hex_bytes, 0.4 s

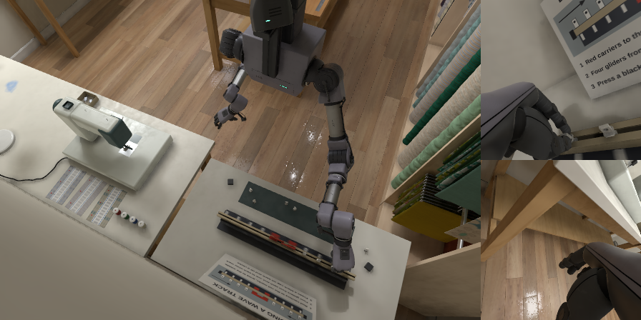R -154 1409 1011, 3 94 33, -94 14 -32, 96, tips 15 -12 123, 26 105 124, 5 106 125, -16 106 122, -40 102 103. L 311 1226 165, 4 99 -13, 4 13 99, 0, tips 14 -38 124, 21 -54 126, 5 -45 62, -12 -43 55, -28 -40 51. Base. Camera 2207, -5 88 47, 100 5 0

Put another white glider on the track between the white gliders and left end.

800800800800800800000800800800800800800800800800800800800800800800800800800800800800EEC80986480380F79780480081A85B7FF82784E7FD80E834800800800
